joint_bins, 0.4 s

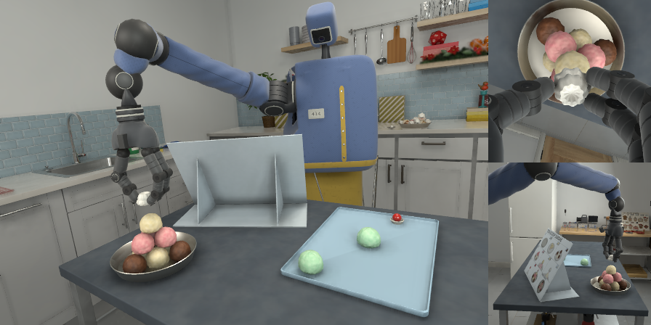R joints 125 44 -130 86 -78 25 36, 841 -452 174, 0 0 -100, 0 100 0, 31, tips 0 -27 176, 15 26 177, -15 26 177. Torso joints 627. Camera 1425 -33 371, -94 -26 -20, -25 96 -9

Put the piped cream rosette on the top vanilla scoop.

126 129 128 129 129 126 129 26 128 128 128 128 128 128 128 128 128 128
